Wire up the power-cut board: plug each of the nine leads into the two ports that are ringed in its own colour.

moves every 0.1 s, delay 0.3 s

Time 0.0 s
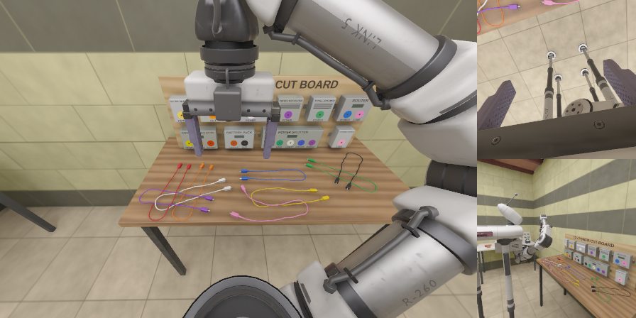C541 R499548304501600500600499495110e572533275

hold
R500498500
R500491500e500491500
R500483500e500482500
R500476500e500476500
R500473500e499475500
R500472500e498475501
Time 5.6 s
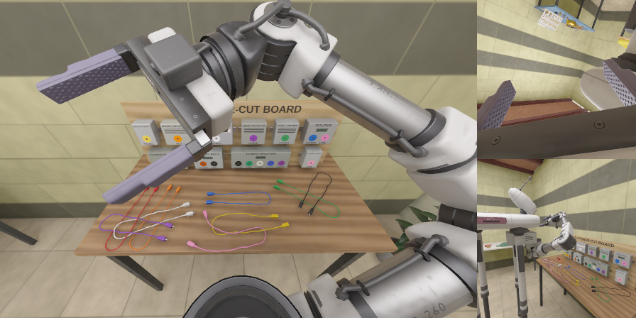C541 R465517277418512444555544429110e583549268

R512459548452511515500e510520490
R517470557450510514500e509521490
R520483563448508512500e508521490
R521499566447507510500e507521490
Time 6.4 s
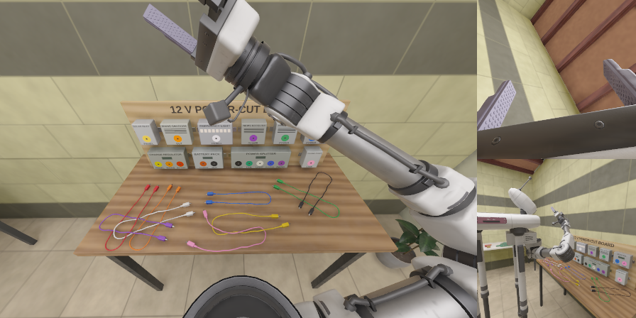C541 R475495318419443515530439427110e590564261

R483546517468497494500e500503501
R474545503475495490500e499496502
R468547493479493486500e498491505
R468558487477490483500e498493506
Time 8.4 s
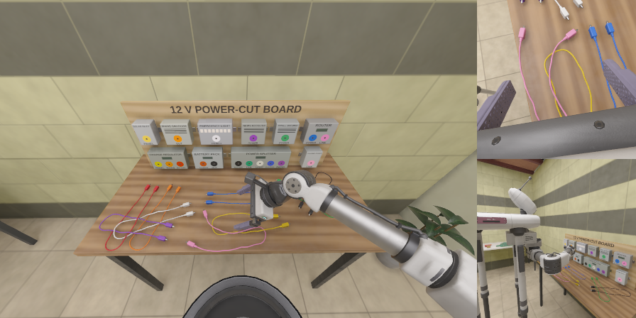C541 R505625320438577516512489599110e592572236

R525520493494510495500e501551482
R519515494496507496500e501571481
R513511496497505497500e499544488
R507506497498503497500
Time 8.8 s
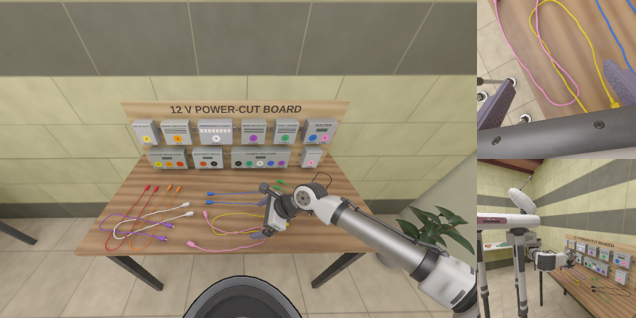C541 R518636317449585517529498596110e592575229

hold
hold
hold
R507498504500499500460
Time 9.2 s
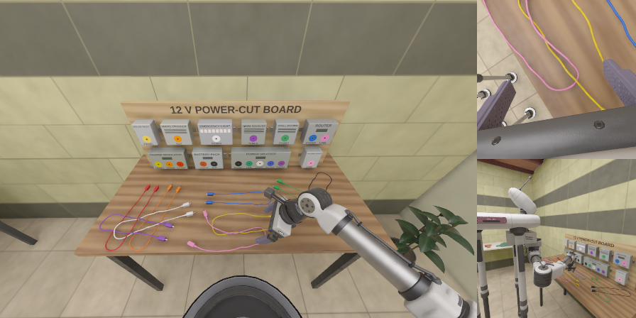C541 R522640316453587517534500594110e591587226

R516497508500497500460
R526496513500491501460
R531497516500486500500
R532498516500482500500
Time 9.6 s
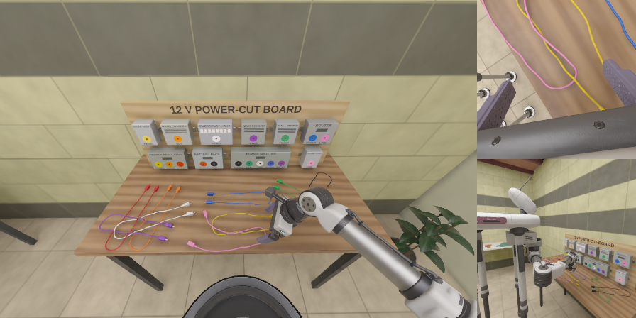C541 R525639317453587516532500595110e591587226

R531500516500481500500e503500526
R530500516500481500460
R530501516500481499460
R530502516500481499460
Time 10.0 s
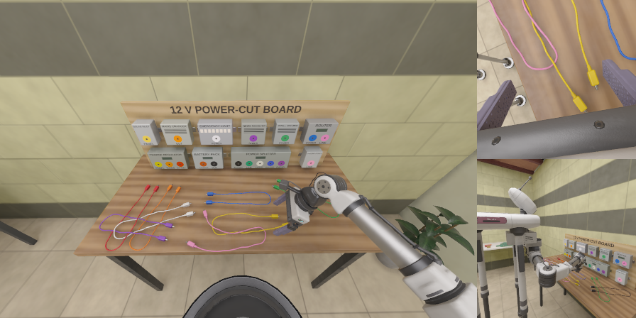C541 R538638324449586504509500600093e592588235

R530503516500481499462e500497530
R530503515500480500500e499495530
R530503515500480500500
R529504516500480499500
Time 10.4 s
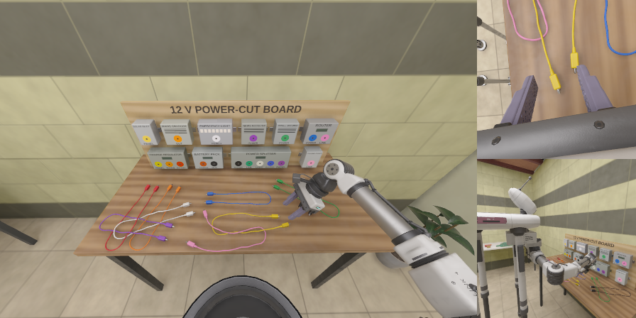C541 R550638331451586490481500598036e593588247

R529505516501481499500
R529505516501481499500
R529506516500480500500e492488532
R530507516500480499500e491481535
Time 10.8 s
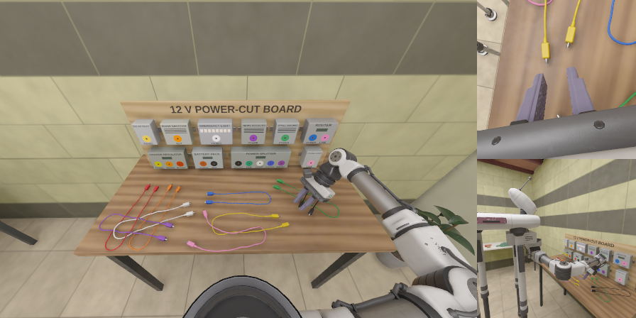C541 R563640337455586477454500589026e591587261

R531506516501481499500
R530506515501485499500
R527506513500489499500
R520506509500493499500e491499519
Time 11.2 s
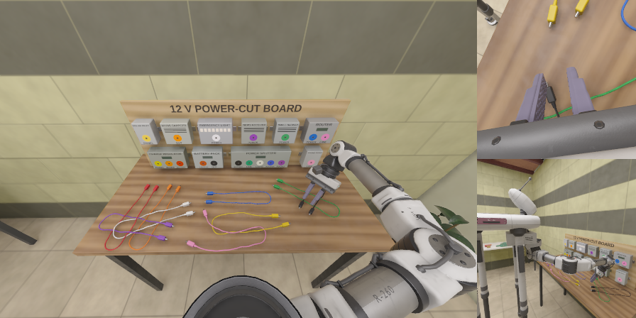C541 R575641344463586465431500573026e587582275

R512504506
R506503503
hold
hold
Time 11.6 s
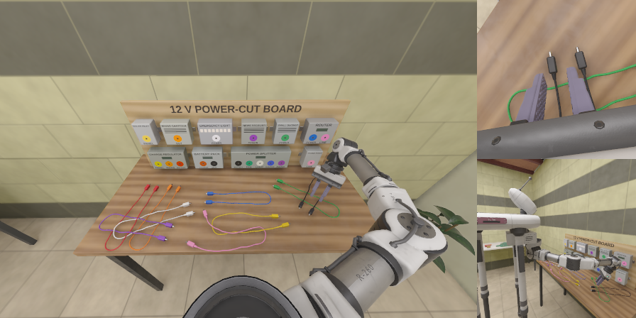C541 R584645348467586462424500564026e584585283

R500499500
hold
hold
R497506495
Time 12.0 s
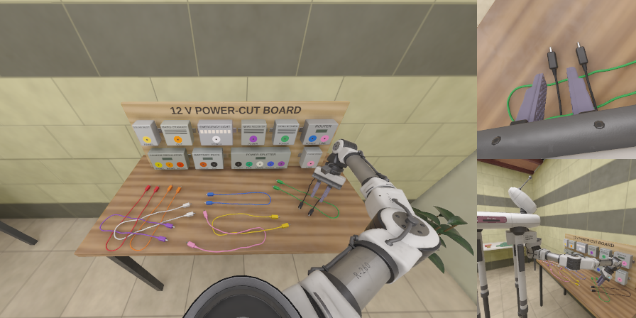C541 R585646349468587462424500565026e583585284

R494513489500501500500
R492520484500502500500
R491523483500502500500
R493525488500502500500
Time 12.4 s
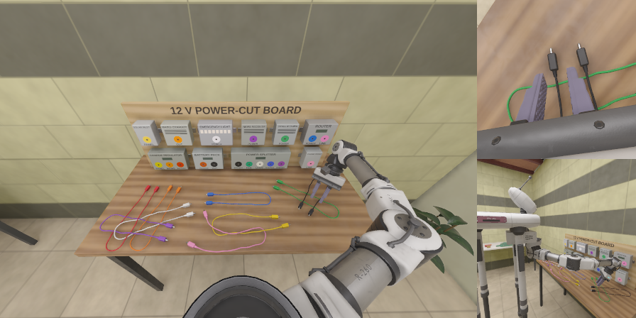C541 R583648347468587462424500565026e585586281

R496524494e501510495
R499518499
R500511500
R500505500
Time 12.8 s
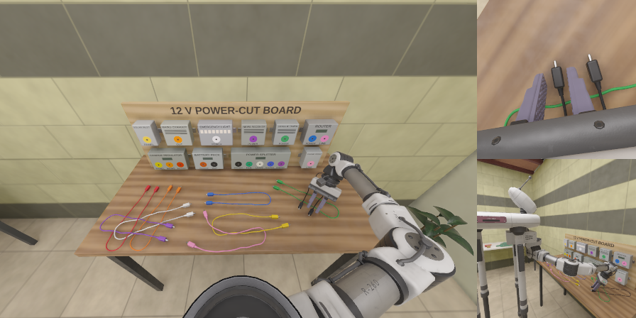C541 R581658342467587463426500567026e587591275

hold
hold
R500500500500500500474
hold
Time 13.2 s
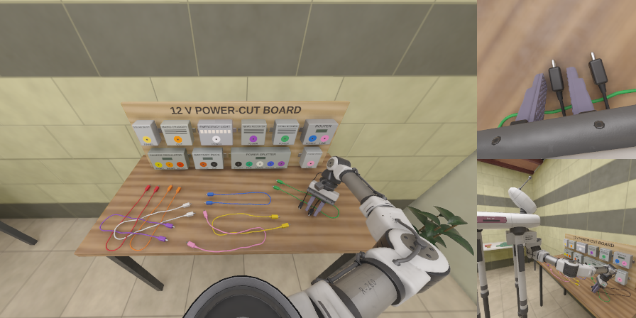C541 R581661341467587463426500567026e586592276

hold
hold
hold
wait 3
R500491500
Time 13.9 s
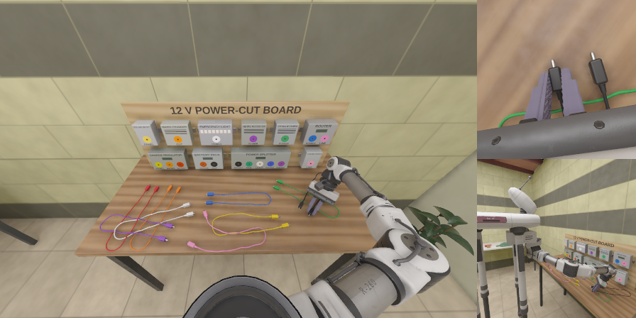C541 R581661341467587463426500567013e586592276

R501480501500501500500
R505467505500505500500e501483499
R509461509500510501500e501480502
R513463511500515501500
R513471512499518501500
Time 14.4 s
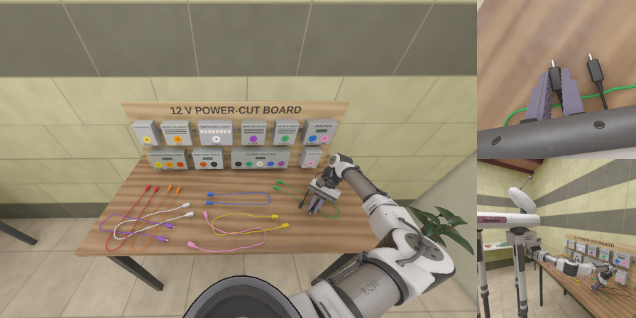C541 R581654342466587464427500569013e587590275

R514475512499520500500
R513479512500520500500
R513481512500520500500
R513481513500520501500e501491500
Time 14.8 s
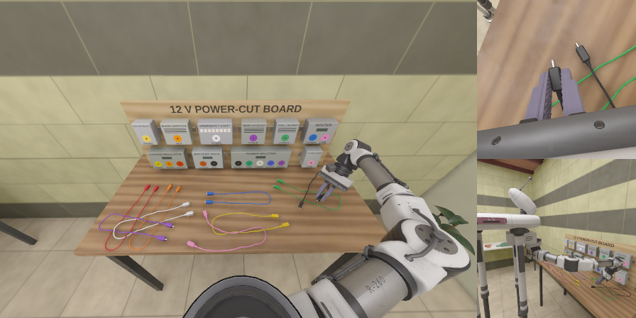C541 R587639347457586473446500584013e587582277

R514482513500520501500e499491502
R514482513500520500500e499490500
R514483513500520500500
R515482514500520500500
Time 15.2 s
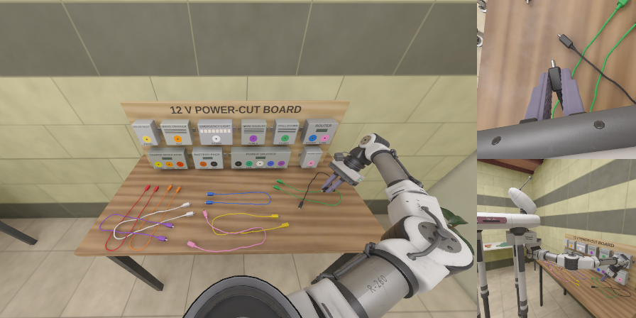C541 R592632352451586486473500596013e586581277

R515482514500520501500
R514483514500520501500
R515483514500520500500
R515483513500520500500
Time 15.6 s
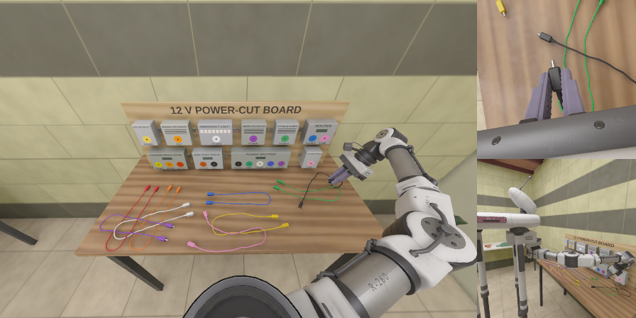C541 R598624358449586501502500600013e586578278

R515483514501520500500e500490498
R515484514500520501500e499489499
R515483514500521501500e499489499
R514483515500521500500e499492498
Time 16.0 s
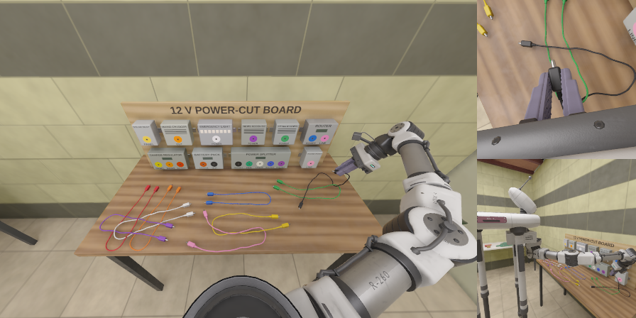C541 R604617364451586516530500595013e586575278

R515484515500520500500e498494500
R514482516501520500500e499491500
R513484516501520500500e499491500
R512484516500520500500e498491501
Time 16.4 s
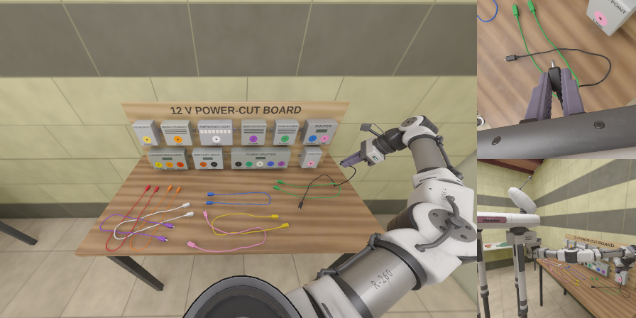C541 R610611370457585529557500582013e585571279

R510483519500520501500e496490503
R506484520500520500500
R497488520501520500500
R489492519501520500500
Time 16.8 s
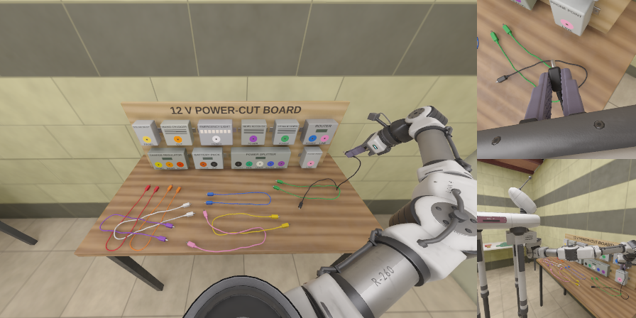C541 R616604377467585541578500562013e584567280

R483497514501520500500
R478502510500520500500e505486478
R474505507500520501500e503483478
R470507505500520501500e501481482
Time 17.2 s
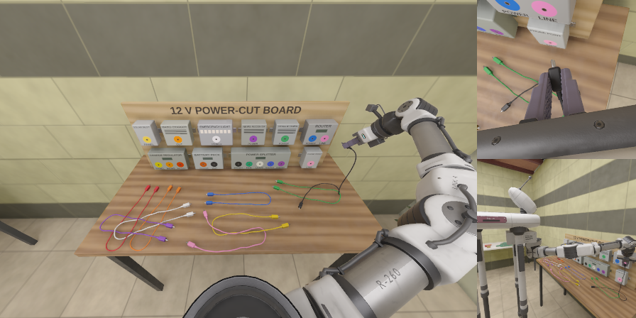C541 R612600385481585549593500537013e585563275

R462511503501517501500e499480484
R455516502501514501500
R449519501500508501500e499493495
R447520500e500498500
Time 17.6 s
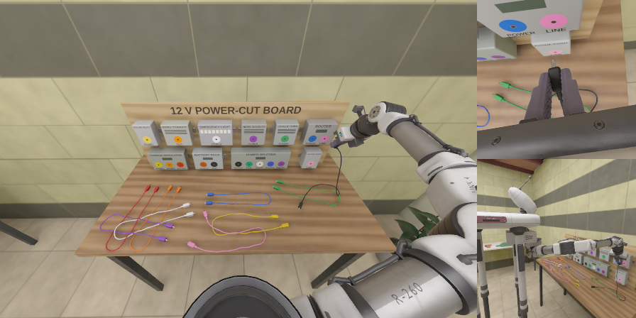C541 R599604387495585553600500510013e586556267

R446521499e501504502
R447521498e501506504
R446522498
R447522497
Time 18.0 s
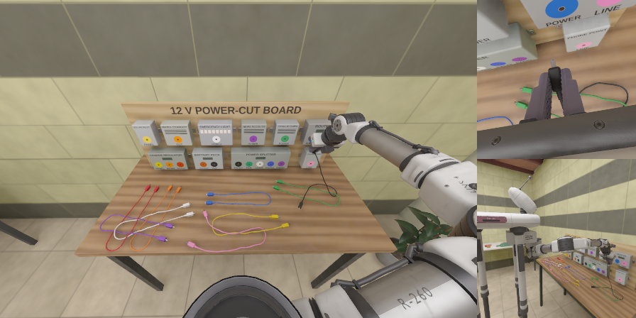C541 R578612387499585553600500503013e585553266

R447523496e497504514
R447523496e498511516
R447523496
R447522496
